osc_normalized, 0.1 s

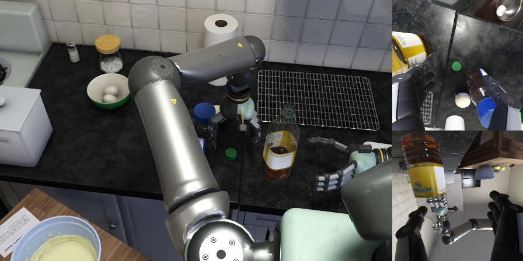R 517 10 152, -9 99 -11, -100 -9 0, 122, tips 0 -71 145, 23 69 147, 0 69 147, -23 69 147. L 597 237 138, -1 0 -100, -16 99 1, 96, tips 0 58 145, 23 -56 147, 0 -55 147, -23 -55 147. Camera -228 234 1087, 65 9 -75, 14 -99 0

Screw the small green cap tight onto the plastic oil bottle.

[0.081, -0.001, -0.002, 0.005, 0.002, 0.036, -0.93, 0.000, 0.000, 0.000, 0.000, 0.000, 0.000, 0.000, 0.000, 0.000, 0.000, 0.000, 0.000, 0.025, 0.000, -0.039, 0.003, -0.005, 0.116, -0.52, 0.000, 0.000, 0.000, 0.000, 0.000, 0.000, 0.000, 0.000, 0.000, 0.000, 0.000, 0.000]
